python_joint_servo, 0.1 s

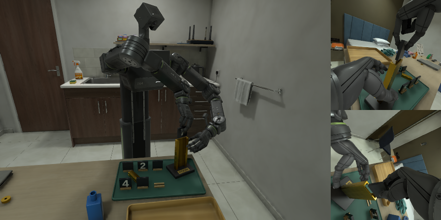R joints 107 2 -124 107 65 -81 105, 466 -6 236, -2 -34 -94, 100 -2 -1, 4, tips 13 31 105, 20 47 105, 5 47 105, -9 35 48, -18 35 43. L joints 43 39 -70 80 -46 44 152, 463 41 148, -50 -69 -52, -77 63 -9, 60, tips 13 -3 104, 18 -76 106, 3 -75 105, -10 -76 102, -24 -78 91. Torso joints 844. Base. Camera 1041 -480 598, -79 51 -34, 54 84 2
right.servo_j([1.865, 0.035, -2.166, 1.871, 1.129, -1.413, 1.840])
right.gripper.move(0.004)
right.move_thumb(0.013, 0.031, 0.105)
right.move_index(0.020, 0.047, 0.105)
right.move_middle(0.005, 0.047, 0.105)
right.move_ring(-0.009, 0.035, 0.048)
right.move_little(-0.018, 0.035, 0.043)
left.servo_j([0.758, 0.678, -1.230, 1.389, -0.801, 0.768, 2.653])
left.gripper.move(0.060)
left.move_thumb(0.013, -0.003, 0.104)
left.move_index(0.018, -0.076, 0.106)
left.move_middle(0.003, -0.075, 0.105)
left.move_ring(-0.010, -0.076, 0.102)
left.move_little(-0.024, -0.078, 0.091)
torso.move(0.844)
base.move(0.000, 0.000, 0.000)

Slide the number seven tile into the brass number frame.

right.servo_j([1.885, 0.004, -2.191, 1.856, 1.159, -1.394, 1.872])
right.gripper.move(0.000)
right.move_thumb(0.014, 0.046, 0.099)
right.move_index(0.018, 0.040, 0.103)
right.move_middle(0.004, 0.040, 0.102)
right.move_ring(-0.009, 0.036, 0.047)
left.servo_j([0.760, 0.676, -1.233, 1.394, -0.805, 0.760, 2.658])
